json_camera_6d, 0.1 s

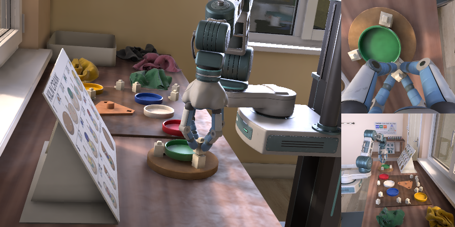R 73 69 1177, -9 95 31, 56 31 -77, 18, tips 0 -17 158, 20 0 157, 0 21 158, -18 0 158. Camera 509, 9 -95 -31
{"arm": {"position": [0.073, 0.069, 1.177], "rotation": [0.820, -0.105, 0.563, 0.565, 0.307, -0.766], "gripper": 0.018, "thumb": [0.000, -0.017, 0.158], "index": [0.020, 0.000, 0.157], "middle": [0.000, 0.021, 0.158], "ring": [-0.018, 0.000, 0.158]}}

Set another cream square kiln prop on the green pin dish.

{"arm": {"position": [0.073, 0.074, 1.177], "rotation": [0.820, -0.103, 0.563, 0.565, 0.306, -0.766], "gripper": 0.003, "thumb": [0.000, -0.008, 0.154], "index": [0.009, 0.000, 0.153], "middle": [-0.001, 0.007, 0.152], "ring": [-0.005, 0.000, 0.152]}}
